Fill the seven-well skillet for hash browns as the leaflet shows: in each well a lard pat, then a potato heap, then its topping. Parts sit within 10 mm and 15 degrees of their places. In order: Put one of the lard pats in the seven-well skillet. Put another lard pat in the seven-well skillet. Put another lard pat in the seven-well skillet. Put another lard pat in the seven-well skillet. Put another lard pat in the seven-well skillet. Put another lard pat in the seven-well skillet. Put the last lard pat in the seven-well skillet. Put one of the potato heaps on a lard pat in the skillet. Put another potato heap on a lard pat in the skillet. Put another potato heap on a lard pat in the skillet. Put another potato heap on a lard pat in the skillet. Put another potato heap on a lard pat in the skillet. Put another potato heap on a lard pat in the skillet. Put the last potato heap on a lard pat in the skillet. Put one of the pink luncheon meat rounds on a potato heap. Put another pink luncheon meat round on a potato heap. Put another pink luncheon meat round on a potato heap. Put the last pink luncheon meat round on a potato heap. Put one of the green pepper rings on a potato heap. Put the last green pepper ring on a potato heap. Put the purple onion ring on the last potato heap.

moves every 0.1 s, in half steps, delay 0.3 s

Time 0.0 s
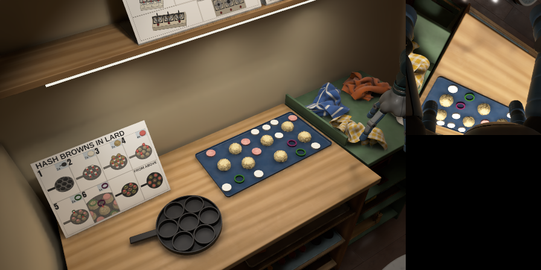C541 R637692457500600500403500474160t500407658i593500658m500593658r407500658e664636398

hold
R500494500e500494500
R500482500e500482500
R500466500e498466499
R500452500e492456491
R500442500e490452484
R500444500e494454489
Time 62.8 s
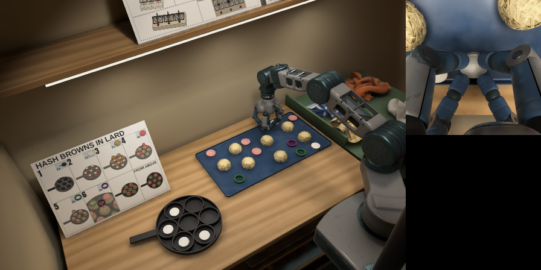C541 R548746540500600500404500529020t500481658i520500658m500519657r480500658e587661483

Rt500506496i491500495m500492495r508500495
Rt500506497r508500495
Rm500491496
hold
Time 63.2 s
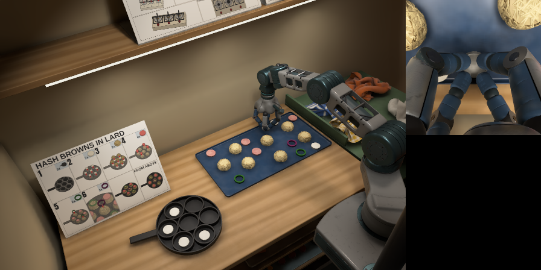C541 R548746540500600500404500529017t500482658i519500659m500519658r483500659e587661483

hold
R500492500
R500482500
R495462494
R487448482
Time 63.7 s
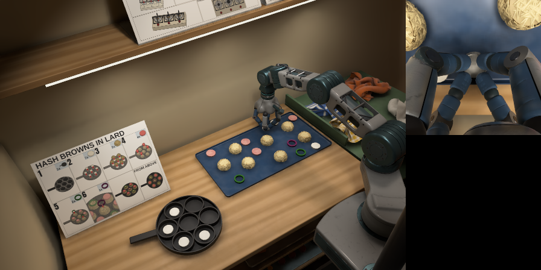C541 R548746540500600500404500529017t500482657i519500658m500518658r483500658e587661483

R470448455
R452458431
R442472416e484470455
R440484413e483480456
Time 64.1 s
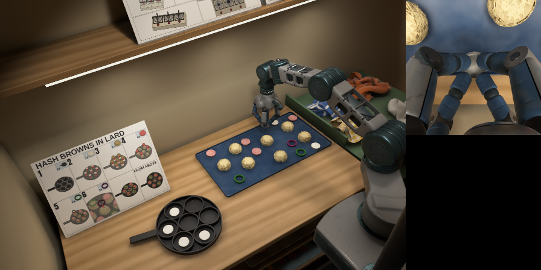C541 R546738537500600500404500529016t500482657i519500658m500518658r483500658e587657481

R440494413
R438498411
R437500410
R437500410500500500500
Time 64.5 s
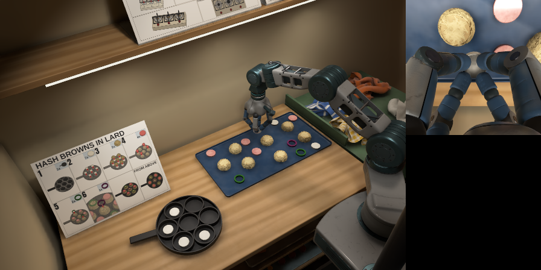C541 R533733519500600500404500529016t500482657i519500658m500518658r483500658e584650472

R440500410
R440500410
R438498411e466500463
R438500411e466504463
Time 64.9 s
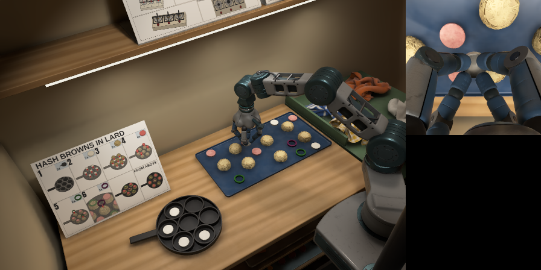C541 R520733500500600500404500529016t500482657i519500658m500518658r483500658e578646462

R438500411e461504464
R438500411e463504463
R437500410
R439500408
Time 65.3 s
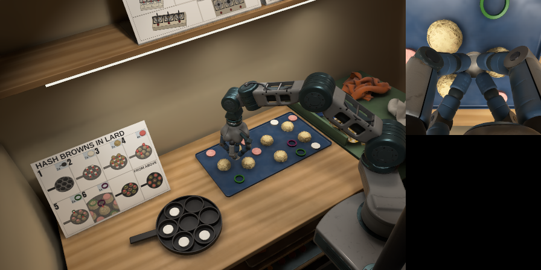C541 R507732480500600500404500529016t500482657i519500658m500518658r483500658e571645454

R438500411
R440500413
R438500411
R439500408
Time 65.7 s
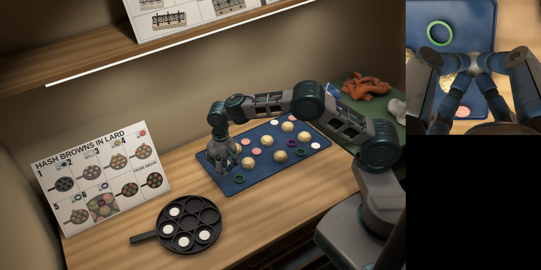C541 R493732461500600500404500529016t500482657i519500658m500518658r483500658e562646446

R438498411e450524457
R440500413
R438502411
R440504413
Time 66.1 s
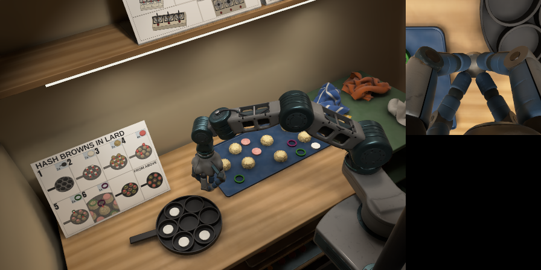C541 R480732442500600500404500529017t500482657i519500658m500518658r483500658e551649437

R448508424
R458512439
R472516458
R484516475
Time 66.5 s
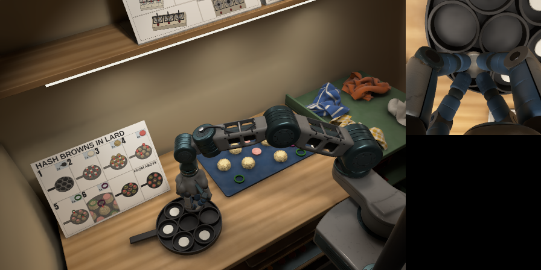C541 R467733423501600500404501529017t500482657i519500658m500518658r483500658e539654427

R494510492
hold
hold
hold
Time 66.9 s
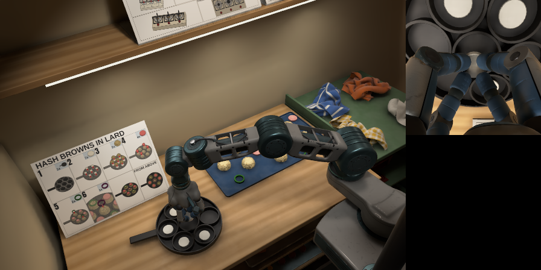C541 R462736415500600500404500529017t500482657i519500658m500518658r483500658e532657421

R498514497
R495530494
R498538494
R499534498
R501524502
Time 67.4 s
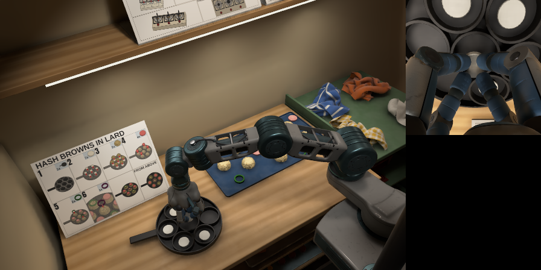C541 R461737415500600500404500529017t500482657i519500658m500518658r483500658e532658420

R501516502m500492496r508500496
Rt500503498i493500497m500495497r505500497
Rt500500499i498500499m500499499r500500499
R500500500t500497500i502500500m500503500r497500500
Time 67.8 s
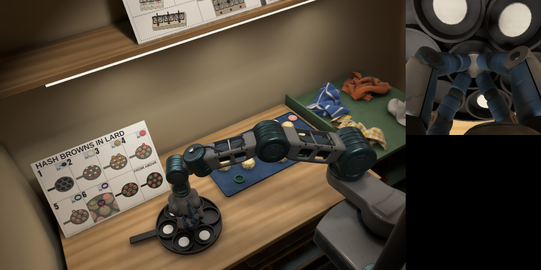C541 R461744414500600500404500529017t500482657i519500658m500518658r483500658e530661420

Rt500497500r496500500
hold
Ri501500500
hold
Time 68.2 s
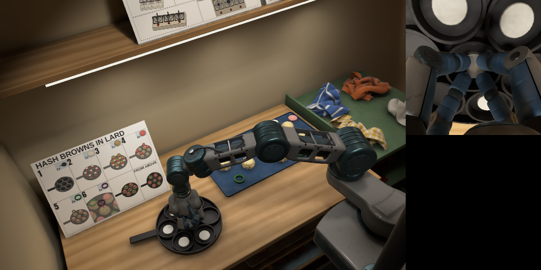C541 R461745414500600500404500529018t500482657i519500658m500518657r482500657e530661420

hold
R500488500e504504502
R500472500t500498500i502500499m500502500r498500500
R505454504
R513440508i502500500
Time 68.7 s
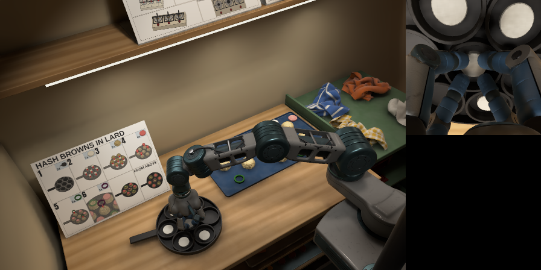C541 R461745414500600500404500529023t500479657i521500658m500521657r479500657e530661420

R534432523
R558436539
R576452551
R584470555
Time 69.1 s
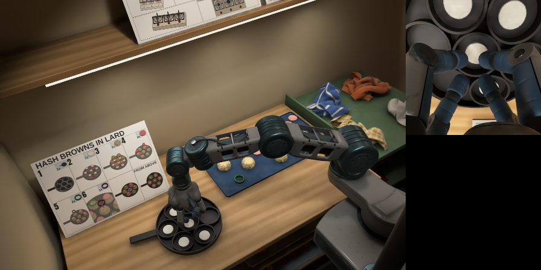C541 R463735415500600500404500529026t500477657i522500657m500523657r477500657e533658421

R587484558
R588492560e576470534
R589498559e578476530
R589500559
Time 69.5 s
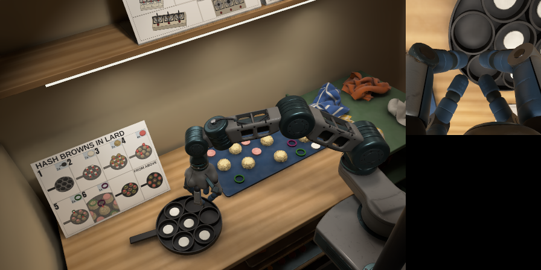C541 R479726426499600500404499529026t500477657i523500658m500523657r477500657e548647428

R589500559
R588498560
R588500560
R587500558
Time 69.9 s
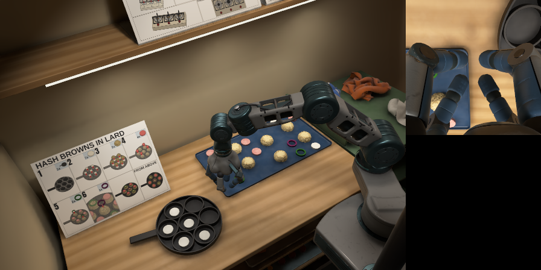C541 R498725439499600500404499529026t500477657i523500658m500523657r477500657e566640434

R587500558
R588500560
R588500560e567488511
R588498560
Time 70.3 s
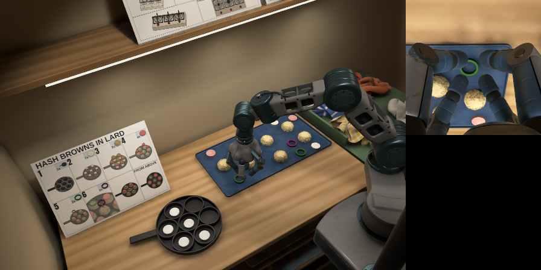C541 R517725452499600500404499529026t500477657i523500658m500523657r477500657e581634438

R588498560
R588500560
R588500560
R588500560
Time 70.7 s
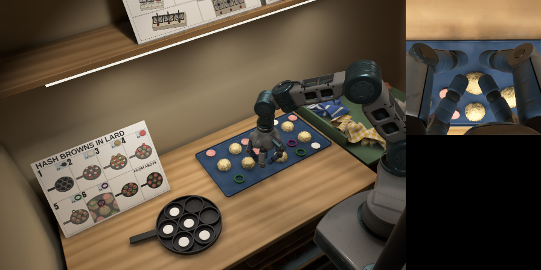C541 R536725465499600500404499529026t500477657i523500658m500523657r477500657e596630441

R587500558
R587500558
R588500560
R588500560
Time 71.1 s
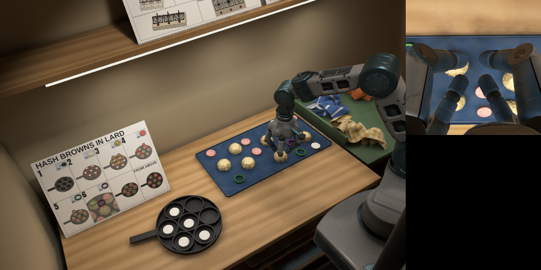C541 R555725478499600500404500529026t500477657i523500658m500523657r477500657e608627443

R586500561e543506511
R585502560
R573506551
R559512541
